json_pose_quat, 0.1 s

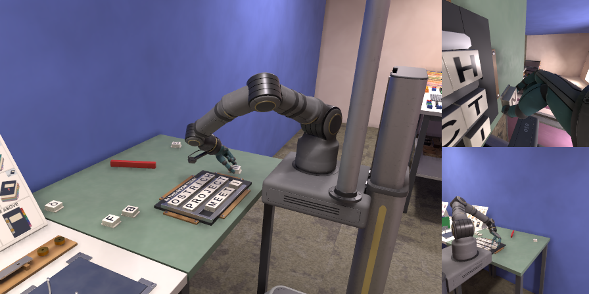R 342 19 54, -64 -14 -75, 21 -98 0, 20, tips 13 16 104, 12 61 105, 5 37 54. Base. Camera -138 1114 587, 41 -84 -35, -89 -45 3
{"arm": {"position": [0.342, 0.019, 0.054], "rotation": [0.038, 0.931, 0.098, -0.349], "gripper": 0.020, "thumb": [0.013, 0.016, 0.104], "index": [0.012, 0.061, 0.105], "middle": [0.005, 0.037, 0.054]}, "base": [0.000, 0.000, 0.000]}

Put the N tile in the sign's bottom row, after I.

{"arm": {"position": [0.311, 0.025, 0.046], "rotation": [0.003, 0.935, 0.000, -0.355], "gripper": 0.005, "thumb": [0.013, 0.023, 0.103], "index": [0.013, 0.055, 0.104], "middle": [0.005, 0.037, 0.055]}}
